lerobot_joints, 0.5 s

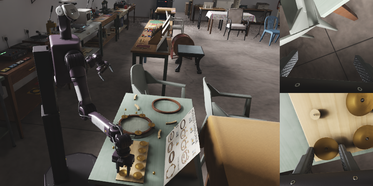R joints 6 16 69 77 10 -94 51, 220 -667 38, 0 0 -100, 76 -65 0, 48. L joints -21 -6 16 137 -2 -87 -79, 399 319 195, 46 13 -88, -78 -41 -47, 110. Torso joints 827. Base. Camera -60 -1523 973, 35 82 -45, 93 -37 3
{"right_j1.pos": 5.5, "right_j2.pos": 16.0, "right_j3.pos": 68.6, "right_j4.pos": 76.6, "right_j5.pos": 9.6, "right_j6.pos": -93.6, "right_j7.pos": 51.3, "right_grip.pos": 44, "left_j1.pos": -20.7, "left_j2.pos": -6.4, "left_j3.pos": 15.7, "left_j4.pos": 137.1, "left_j5.pos": -1.9, "left_j6.pos": -87.0, "left_j7.pos": -78.9, "left_grip.pos": 100, "t1.pos": 827.2, "forward.pos": 0.0, "left.pos": 0.0, "turn_left.pos": 0.0}

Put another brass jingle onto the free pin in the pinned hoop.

{"right_j1.pos": 4.1, "right_j2.pos": 15.1, "right_j3.pos": 66.5, "right_j4.pos": 85.7, "right_j5.pos": 10.8, "right_j6.pos": -101.4, "right_j7.pos": 52.3, "right_grip.pos": 35, "left_j1.pos": -20.7, "left_j2.pos": -6.5, "left_j3.pos": 15.8, "left_j4.pos": 137.1, "left_j5.pos": -1.9, "left_j6.pos": -87.0, "left_j7.pos": -79.1, "left_grip.pos": 100, "t1.pos": 827.2, "forward.pos": 0.0, "left.pos": 0.0, "turn_left.pos": 0.0}
